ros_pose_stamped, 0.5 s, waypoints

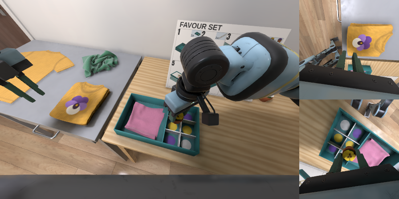R 396 -98 101, 0 0 -100, -50 87 0, 40. L 428 356 171, -7 -15 -99, 90 -43 0, 20. Base. Head 0 53. Camera 215 0 432, 60 0 -80, 0 -100 0
right_pose: {position: {x: 0.3958, y: -0.0983, z: 0.1010}, orientation: {x: -0.258, y: 0.966, z: 0.000, w: 0.002}}
right_gripper: {position: 0.0399}
left_pose: {position: {x: 0.4280, y: 0.3565, z: 0.1709}, orientation: {x: 0.843, y: 0.532, z: -0.071, w: 0.046}}
left_gripper: {position: 0.0198}
base: {forward: 0.0000, left: 0.0000, turn_left: 0.000}
head: {pan: 0.001, tilt: 0.929}

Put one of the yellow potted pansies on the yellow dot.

right_pose: {position: {x: 0.3945, y: -0.0996, z: 0.0876}, orientation: {x: -0.254, y: 0.967, z: 0.001, w: 0.002}}
right_gripper: {position: 0.0303}
left_pose: {position: {x: 0.4280, y: 0.3567, z: 0.1708}, orientation: {x: 0.843, y: 0.532, z: -0.071, w: 0.046}}
base: {forward: 0.0001, left: -0.0002, turn_left: 0.000}
